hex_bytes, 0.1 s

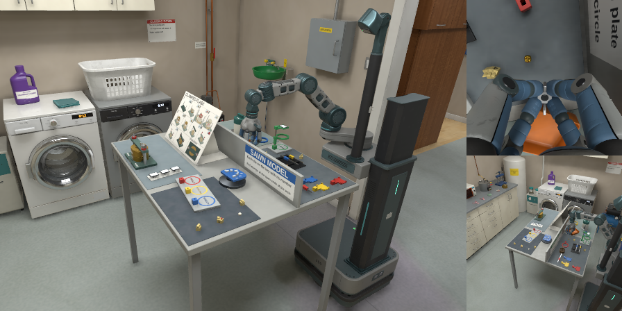R 104 718 1602, -2 100 -1, -90 -1 43, 14, tips 0 -15 157, 15 0 157, 0 18 157, -17 0 157. Base. Camera 1667, 1 44 90, 100 -3 0

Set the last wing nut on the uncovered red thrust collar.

84A78871774F8B7792FFF800800800800800800800800800800800800800800800
